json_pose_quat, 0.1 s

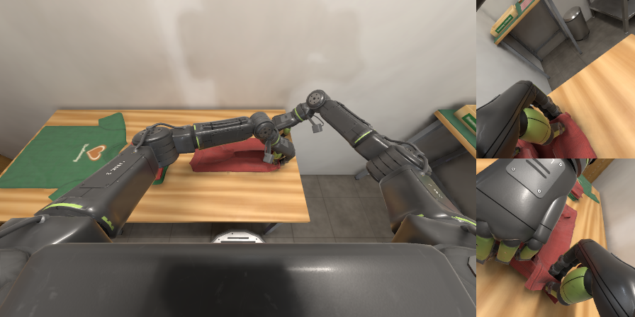R 535 -166 43, 0 5 -100, 0 100 5, 4, tips 15 33 125, 22 52 126, 5 52 126, -13 48 122, -28 49 109. L 417 -166 42, 0 4 -100, 0 100 4, 3, tips 14 -35 125, 20 -53 126, 4 -54 126, -13 -49 123, -28 -49 109. Base. Head 0 58. Camera 94 -2 596, 53 0 -85, 0 -100 0
{"right": {"position": [0.535, -0.166, 0.043], "rotation": [0.002, 0.002, -1.000, -0.026], "gripper": 0.004, "thumb": [0.015, 0.033, 0.125], "index": [0.022, 0.052, 0.126], "middle": [0.005, 0.052, 0.126], "ring": [-0.013, 0.048, 0.122], "little": [-0.028, 0.049, 0.109]}, "left": {"position": [0.417, -0.166, 0.042], "rotation": [0.002, -0.001, 1.000, 0.022], "gripper": 0.003, "thumb": [0.014, -0.035, 0.125], "index": [0.020, -0.053, 0.126], "middle": [0.004, -0.054, 0.126], "ring": [-0.013, -0.049, 0.123], "little": [-0.028, -0.049, 0.109]}, "base": [0.000, 0.000, 0.000], "head": [0.001, 1.012]}

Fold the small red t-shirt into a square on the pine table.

{"right": {"position": [0.536, -0.156, 0.060], "rotation": [0.004, 0.002, -0.999, -0.042], "gripper": 0.000, "thumb": [0.018, 0.065, 0.110], "index": [0.019, 0.034, 0.118], "middle": [0.005, 0.042, 0.121], "ring": [-0.012, 0.048, 0.122], "little": [-0.028, 0.050, 0.109]}, "left": {"position": [0.417, -0.157, 0.059], "rotation": [0.002, -0.001, 0.999, 0.040], "gripper": 0.000, "thumb": [0.018, -0.067, 0.111], "index": [0.020, -0.034, 0.118], "middle": [0.005, -0.045, 0.121], "ring": [-0.013, -0.048, 0.122]}}
